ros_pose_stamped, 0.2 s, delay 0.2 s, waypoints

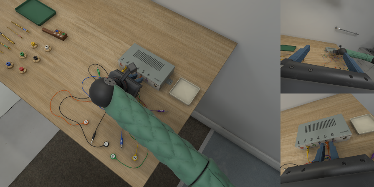R 912 -353 46, 64 -44 -63, -57 -82 0, 17. L 718 144 344, 67 -74 -8, -74 -67 5, 110. Camera 482 -369 734, 47 0 -88, 4 -100 1
right_pose: {position: {x: 0.9123, y: -0.3528, z: 0.0460}, orientation: {x: 0.861, y: -0.269, z: 0.413, w: 0.130}}
right_gripper: {position: 0.0166}
left_pose: {position: {x: 0.7178, y: 0.1444, z: 0.3436}, orientation: {x: 0.679, y: -0.283, z: 0.612, w: 0.290}}
left_gripper: {position: 0.1100}

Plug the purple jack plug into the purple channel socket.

right_pose: {position: {x: 0.8859, y: -0.3583, z: 0.0680}, orientation: {x: 0.830, y: -0.353, z: 0.398, w: 0.169}}
right_gripper: {position: 0.0206}
left_pose: {position: {x: 0.7182, y: 0.1450, z: 0.3435}, orientation: {x: 0.679, y: -0.283, z: 0.612, w: 0.290}}
